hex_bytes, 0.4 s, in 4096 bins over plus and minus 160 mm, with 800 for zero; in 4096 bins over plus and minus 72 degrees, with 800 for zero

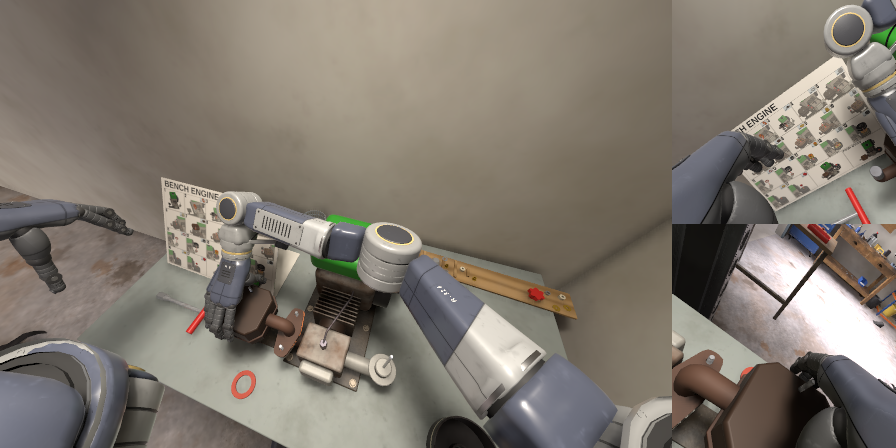R -206 514 214, 3 100 -2, -31 -1 -95, 96, tips 16 -22 117, 21 117 117, 4 116 120, -12 116 116, -28 113 96. L -409 314 219, 1 100 0, -25 0 -97, 96, tips 15 12 123, 21 -106 124, 4 -106 125, -13 -107 122, -28 -104 102. Base. Head 5 47. Camera 675, 0 73 68, 100 0 0

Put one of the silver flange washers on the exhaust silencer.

8027FF7A5800800800000800800800800800800800800800800800800800800800800800800800800800000800800800800800800800800800800800800800800800800800800800800
